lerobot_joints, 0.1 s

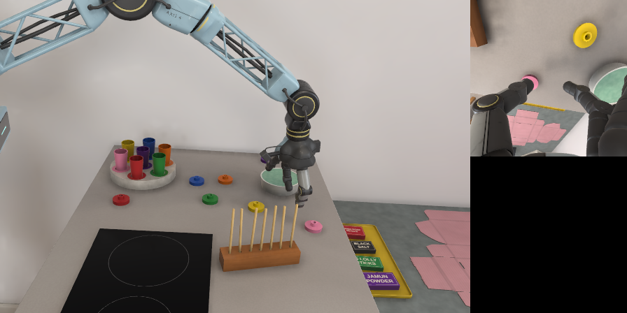R joints 6 57 0 69 6 48 -100, 929 -67 98, 11 7 -99, -2 100 7, 52, tips 0 -39 176, 30 124 157, 0 37 178, -30 125 157. Torso joints 661. Camera 452 -1009 687, 27 86 -43, 96 -27 7
{"j1.pos": 6.1, "j2.pos": 56.9, "j3.pos": 0.4, "j4.pos": 68.8, "j5.pos": 5.6, "j6.pos": 48.2, "j7.pos": -100.2, "grip.pos": 34, "thumb_x.pos": 0.0, "thumb_y.pos": -38.9, "thumb_z.pos": 176.0, "index_x.pos": 30.3, "index_y.pos": 124.3, "index_z.pos": 157.2, "middle_x.pos": 0.0, "middle_y.pos": 36.7, "middle_z.pos": 178.3, "ring_x.pos": -30.3, "ring_y.pos": 124.9, "ring_z.pos": 156.7, "t1.pos": 660.9}

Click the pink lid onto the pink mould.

{"j1.pos": 7.8, "j2.pos": 61.6, "j3.pos": 0.6, "j4.pos": 60.6, "j5.pos": 5.4, "j6.pos": 50.8, "j7.pos": -100.9, "grip.pos": 35, "thumb_x.pos": 0.0, "thumb_y.pos": -39.4, "thumb_z.pos": 176.0, "index_x.pos": 30.3, "index_y.pos": 124.6, "index_z.pos": 156.9, "middle_x.pos": 0.0, "middle_y.pos": 36.3, "middle_z.pos": 178.2, "ring_x.pos": -30.3, "ring_y.pos": 124.8, "ring_z.pos": 156.8, "t1.pos": 660.8}
